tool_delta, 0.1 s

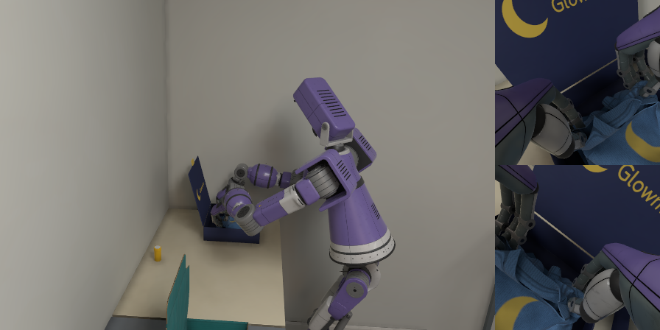R -69 926 1980, 17 99 0, -99 17 -1, 0, tips 17 42 122, 21 56 125, 5 57 125, -13 53 121. L -76 925 1855, 24 94 26, 95 -16 -28, 0, tips 16 -43 122, 21 -57 125, 4 -57 124, -12 -54 122. Base. Camera 1008, 1 32 95, 100 -4 0

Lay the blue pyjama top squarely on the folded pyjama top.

R500508509502500500500t500507497i500494498m500497499r500500500 L495493508498500499500t501494498i500506498m500501499r500500500 B500500500
